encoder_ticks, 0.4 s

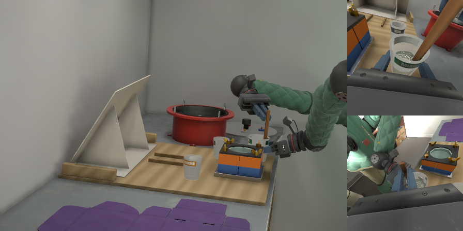R joints 31 85 -19 108 -24 87 -75, 569 -468 166, -17 91 -38, 98 19 1, 11. L joints 117 -15 -112 106 31 -72 -60, 598 -448 52, 82 -47 -32, -50 -86 0, 67. Torso joints 459. Base. Camera 1303 1445 576, -20 -96 -21, -98 19 7
2404,3019,1834,3275,1775,3035,1194,11,3374,1877,775,3256,2400,1230,1360,67,459,0,0,2048

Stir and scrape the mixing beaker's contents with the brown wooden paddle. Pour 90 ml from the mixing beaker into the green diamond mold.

2510,2888,1810,3229,1687,3074,1301,0,3374,1876,775,3255,2399,1229,1360,64,459,0,0,2046
